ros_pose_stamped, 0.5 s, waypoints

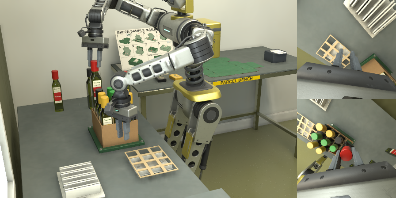R 458 -5 1094, 14 16 -98, 76 -65 0, 33. L 437 391 922, 0 0 -100, 52 -85 0, 22. Base. Camera 714 1587 1522, -28 -89 -35, -95 31 -3
right_pose: {position: {x: 0.4581, y: -0.0055, z: 1.0937}, orientation: {x: -0.904, y: -0.414, z: -0.097, w: 0.044}}
right_gripper: {position: 0.0331}
left_pose: {position: {x: 0.4374, y: 0.3910, z: 0.9217}, orientation: {x: -0.963, y: -0.271, z: -0.001, w: 0.001}}
left_gripper: {position: 0.0222}
base: {forward: 0.0000, left: 0.0000, turn_left: 0.000}

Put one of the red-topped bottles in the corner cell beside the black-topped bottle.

right_pose: {position: {x: 0.4567, y: -0.0049, z: 1.0248}, orientation: {x: -0.904, y: -0.414, z: -0.096, w: 0.044}}
right_gripper: {position: 0.0226}
left_pose: {position: {x: 0.4363, y: 0.3915, z: 0.9215}, orientation: {x: -0.964, y: -0.267, z: 0.000, w: -0.002}}
